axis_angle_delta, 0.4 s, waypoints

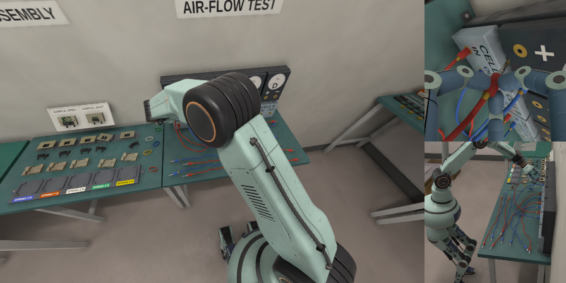R 633 297 166, 69 -13 -72, 36 -79 49, 11, tips 0 -14 132, 11 6 132, -12 8 132. Base. Head -10 54. Camera 46 197 693, 58 -10 -81, -17 -98 0

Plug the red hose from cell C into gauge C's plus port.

position: 1.7 0.2 -0.3; rotation: 0.00 -0.95 -0.30 9.4; gripper: 0.0; thumb: 0.0 0.6 -0.4; index: -0.1 0.0 0.0; middle: 0.6 -0.8 -0.6
base: 0.0 0.0 0.0
head: -0.1 -0.1
